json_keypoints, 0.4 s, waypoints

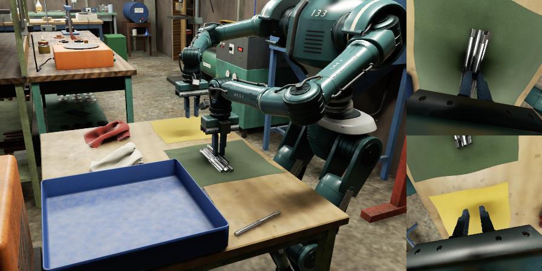R 398 -235 91, -1 0 -100, 100 1 -1, 24. L 398 -2 37, 1 0 -100, -100 1 -1, 13. Base. Camera 873 958 518, -37 -85 -37, -92 40 2
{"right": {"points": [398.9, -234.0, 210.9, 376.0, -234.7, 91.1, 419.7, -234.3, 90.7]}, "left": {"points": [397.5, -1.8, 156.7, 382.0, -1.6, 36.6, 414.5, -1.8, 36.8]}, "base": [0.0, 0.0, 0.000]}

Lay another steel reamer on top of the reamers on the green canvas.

{"right": {"points": [398.8, -234.0, 210.9, 375.9, -234.7, 91.1, 419.6, -234.3, 90.7]}, "left": {"points": [397.0, -2.8, 152.1, 387.4, -2.7, 32.1, 408.2, -2.8, 32.2]}, "base": [-0.2, 0.1, 0.000]}
